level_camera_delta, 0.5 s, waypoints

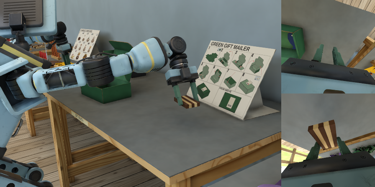R 153 359 1119, 17 88 -44, 94 -2 33, 54. L -440 321 1817, 12 99 9, -54 -1 84, 30. Base. Camera 473, -2 28 96, 100 6 0

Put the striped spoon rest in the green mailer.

R360489631512445510493 L500500500 B500500500
